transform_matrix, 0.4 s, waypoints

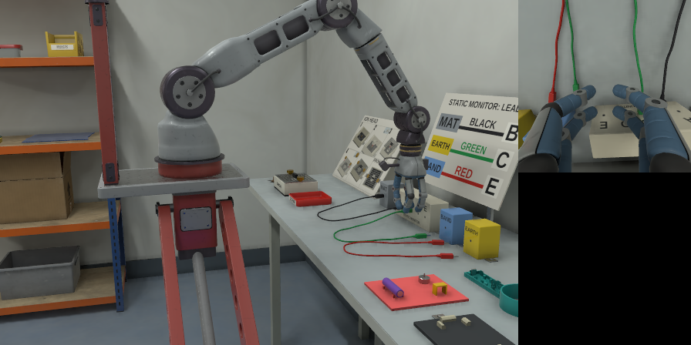R 182 -620 77, 0 -1 -100, 100 -7 0, 24, tips 18 -20 147, 18 20 147, -18 20 147, -18 -20 147. Base. Camera -1064 131 467, 95 -24 -20, -24 -97 -2
matrix: 0.069 0.998 0.000 0.182 0.998 -0.069 -0.010 -0.620 -0.010 0.000 -1.000 0.077; gripper: 0.024; thumb: 0.018 -0.020 0.147; index: 0.018 0.020 0.147; middle: -0.018 0.020 0.147; ring: -0.018 -0.020 0.147
base: 0.000 0.000 0.000

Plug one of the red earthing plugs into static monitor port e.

matrix: 0.328 0.945 0.002 0.078 0.945 -0.328 -0.007 -0.614 -0.006 0.004 -1.000 0.061; gripper: 0.023
